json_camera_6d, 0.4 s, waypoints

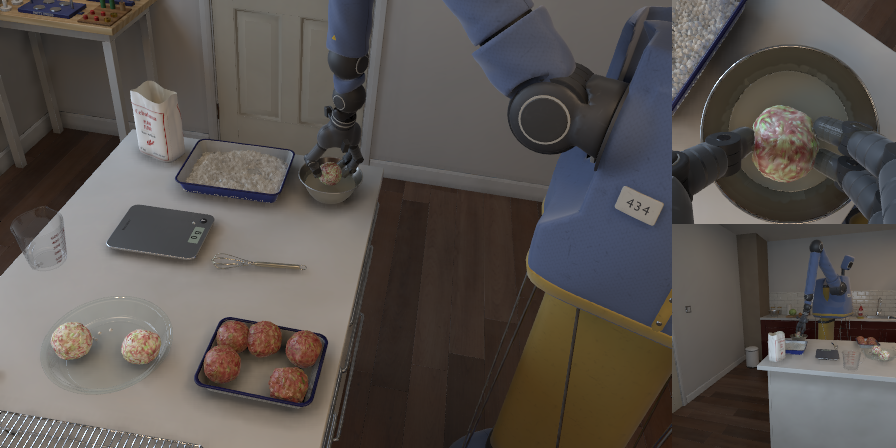R -14 -145 1623, -17 57 81, 93 -18 32, 47, tips 0 -35 177, 15 34 178, -15 35 178. Base. Camera 1890, 6 -78 -62
{"arm": {"position": [-0.014, -0.145, 1.623], "rotation": [-0.328, -0.805, 0.495, 0.929, -0.181, 0.322], "gripper": 0.047, "thumb": [0.000, -0.035, 0.177], "index": [0.015, 0.034, 0.178], "middle": [-0.015, 0.035, 0.178]}, "base": [0.000, 0.000, 0.000]}

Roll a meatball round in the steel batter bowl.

{"arm": {"position": [-0.018, -0.120, 1.637], "rotation": [-0.278, -0.916, 0.289, 0.928, -0.179, 0.327], "gripper": 0.032, "thumb": [0.000, -0.031, 0.176], "index": [0.015, 0.031, 0.178], "middle": [-0.015, 0.032, 0.177]}, "base": [0.000, 0.000, 0.000]}
